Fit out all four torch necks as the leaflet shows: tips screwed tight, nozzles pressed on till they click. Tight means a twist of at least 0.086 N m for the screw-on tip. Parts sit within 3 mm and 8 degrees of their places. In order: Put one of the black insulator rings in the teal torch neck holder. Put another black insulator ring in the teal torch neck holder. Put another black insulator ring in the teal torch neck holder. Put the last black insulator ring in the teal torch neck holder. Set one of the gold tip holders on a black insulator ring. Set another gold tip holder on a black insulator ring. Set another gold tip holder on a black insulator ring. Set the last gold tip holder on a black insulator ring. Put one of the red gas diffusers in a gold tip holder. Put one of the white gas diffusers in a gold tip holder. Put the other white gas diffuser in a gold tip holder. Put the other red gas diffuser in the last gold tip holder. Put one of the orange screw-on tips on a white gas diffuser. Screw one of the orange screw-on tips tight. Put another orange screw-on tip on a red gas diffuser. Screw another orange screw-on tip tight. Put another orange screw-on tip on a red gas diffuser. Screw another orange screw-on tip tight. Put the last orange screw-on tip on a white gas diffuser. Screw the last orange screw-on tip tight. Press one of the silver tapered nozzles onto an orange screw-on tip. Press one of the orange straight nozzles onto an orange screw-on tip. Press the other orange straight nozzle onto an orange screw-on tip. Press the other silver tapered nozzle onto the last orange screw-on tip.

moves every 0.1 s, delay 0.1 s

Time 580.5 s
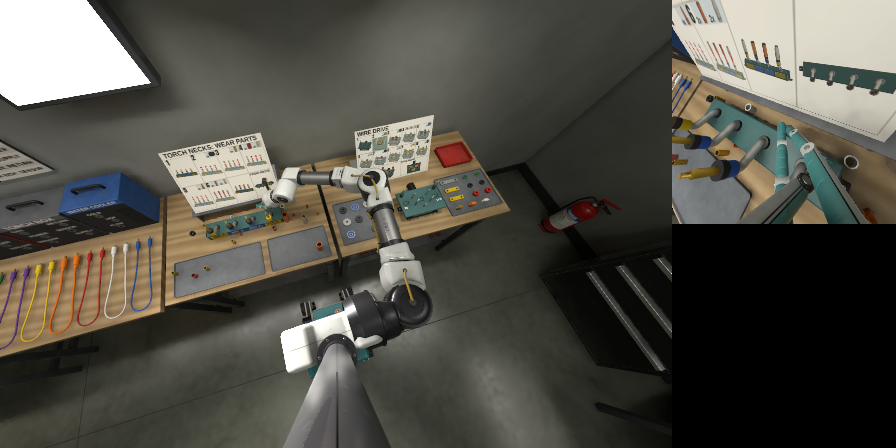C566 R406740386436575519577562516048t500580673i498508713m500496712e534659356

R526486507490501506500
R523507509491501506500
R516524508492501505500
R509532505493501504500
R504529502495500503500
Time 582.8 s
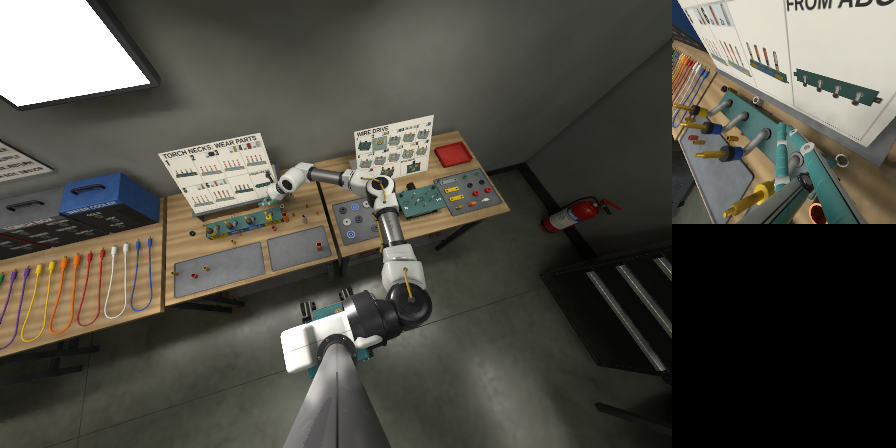C566 R405743388434575506574562527048t500580673i498508713m500496712e535670355

R493511502502498499500
R498508500
hold
hold
hold
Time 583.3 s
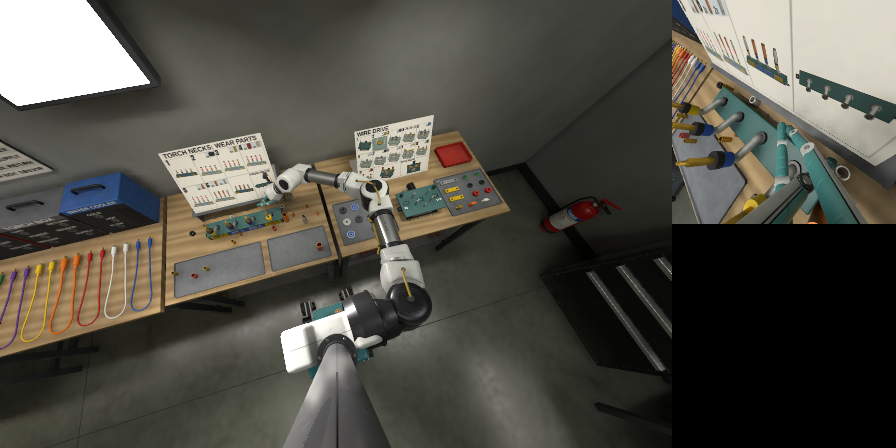C566 R404746389435576506574561528048t500580673i498508713m500496712e533672354

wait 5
R499503498
R499509498
R499514498
R499517499
R499518499
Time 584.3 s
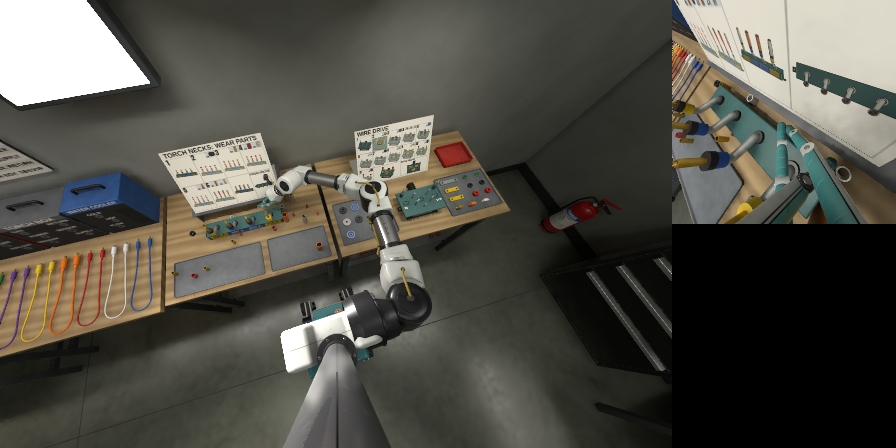C566 R404751389435576506574561528048t500580673i498508713m500496712e532675353

R500518499
R500517498
R500514499
R499511498
R499508498
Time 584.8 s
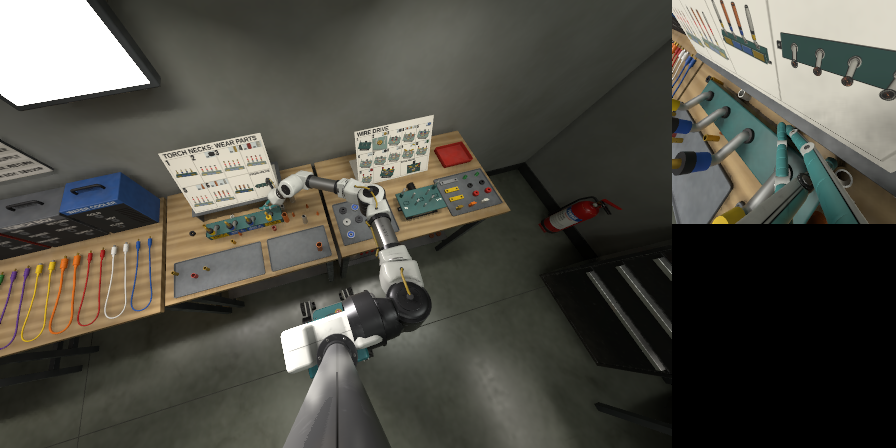C566 R404758389435576506574561528048t500580673i498508713m500496712e531680352

R499504499
Rm500503501
Rm499504501
Rm499505501
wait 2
R505499500498502501500
